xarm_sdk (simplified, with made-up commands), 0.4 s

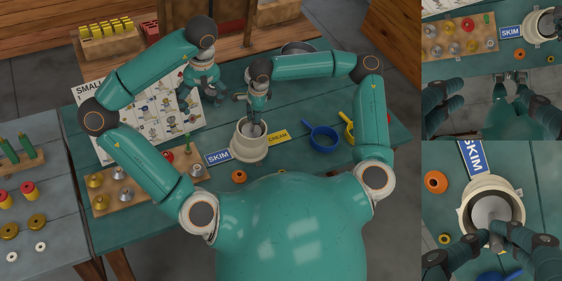R 448 -23 165, 6 -3 -100, 100 -5 6, 3, tips 0 -10 145, 12 6 145, -12 14 147. L 328 176 403, 0 0 -100, 0 -100 0, 65, tips 0 42 146, 12 -40 147, -12 -40 147. Base. Camera -357 295 1174, 59 -13 -80, -19 -98 2
right.set_servo_cartesian([447.7, -23.2, 165.1, 176.4, 1.8, 87.2])
right.set_gripper_position(19)
right.move_thumb(0.0, -10.3, 145.0)
right.move_index(11.5, 5.7, 145.1)
right.move_middle(-11.5, 13.5, 147.2)
left.set_servo_cartesian([327.6, 176.1, 402.8, 179.9, -0.1, 0.1])
left.set_gripper_position(439)
left.move_thumb(0.0, 41.8, 145.7)
left.move_index(11.5, -40.3, 146.6)
left.move_middle(-11.5, -40.3, 146.6)
base.move(0.0, 0.0, 0.0)

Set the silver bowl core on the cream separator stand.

right.set_servo_cartesian([448.0, -23.0, 156.8, 175.9, 2.0, 87.4])
right.set_gripper_position(0)
right.move_thumb(0.0, -2.1, 140.4)
right.move_index(11.5, 6.1, 145.2)
right.move_middle(-11.5, -0.2, 141.3)
left.set_servo_cartesian([327.9, 176.1, 402.7, 179.9, -0.1, 0.1])
left.set_gripper_position(441)
left.move_thumb(0.0, 41.9, 145.2)
left.move_index(11.5, -40.2, 146.6)
left.move_middle(-11.5, -40.2, 146.6)
